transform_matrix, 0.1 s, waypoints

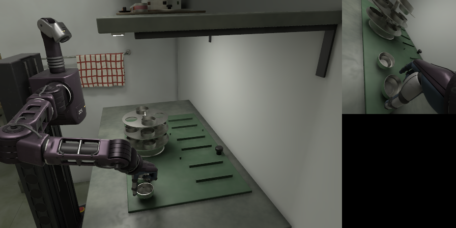R 423 -393 909, 0 0 -100, 62 79 0, 50, tips 12 -4 105, 13 82 106, 6 36 62, -8 34 55, -18 32 50. Base. Camera 499 -1017 1424, 3 92 -39, 100 -4 -3
matrix: -0.786 0.618 -0.003 0.423 0.618 0.786 -0.003 -0.393 0.001 -0.004 -1.000 0.909; gripper: 0.050; thumb: 0.012 -0.004 0.105; index: 0.013 0.082 0.106; middle: 0.006 0.036 0.062; ring: -0.008 0.034 0.055; little: -0.018 0.032 0.050
base: 0.000 0.000 0.000

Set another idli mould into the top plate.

matrix: -0.786 0.618 -0.003 0.423 0.618 0.786 -0.003 -0.393 0.001 -0.004 -1.000 0.899; gripper: 0.040; thumb: 0.012 0.008 0.105; index: 0.012 0.071 0.106; middle: 0.006 0.036 0.063; little: -0.018 0.033 0.050
